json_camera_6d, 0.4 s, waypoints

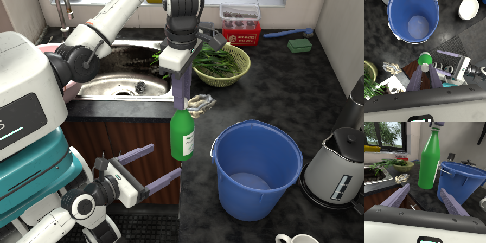R -54 109 894, 70 -31 64, 69 53 -50, 104. L 0 -53 791, 0 68 73, -41 66 -62, 25. Camera 889, 0 -68 -73
{"right": {"position": [-0.054, 0.109, 0.894], "rotation": [0.188, -0.792, -0.581, 0.686, 0.529, -0.499], "gripper": 0.104}, "left": {"position": [0.000, -0.053, 0.791], "rotation": [0.910, 0.301, -0.284, -0.414, 0.664, -0.623], "gripper": 0.025}}

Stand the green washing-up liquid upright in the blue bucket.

{"right": {"position": [-0.088, 0.123, 0.863], "rotation": [0.187, -0.790, -0.583, 0.689, 0.529, -0.495], "gripper": 0.104}, "left": {"position": [0.027, -0.109, 0.718], "rotation": [0.970, 0.173, -0.171, -0.244, 0.708, -0.663], "gripper": 0.015}}
